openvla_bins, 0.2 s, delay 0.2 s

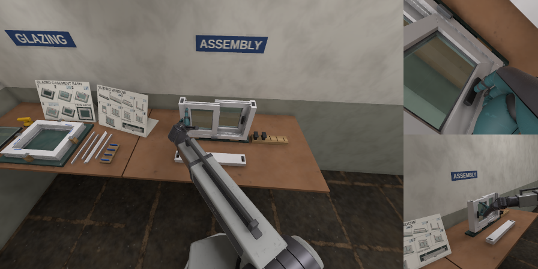R -84 -105 939, 8 -82 56, 0 56 83, 64, tips 15 -9 122, 16 104 118, 6 36 87, -9 31 78, -18 32 70. Base. Head 5 48. Camera 873, 0 -67 -74

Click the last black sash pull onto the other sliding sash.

128 124 131 128 128 128 176 128 128 128 128 128 128 128 128 128 128 128 128 128 128 128 128 128 128 128 128
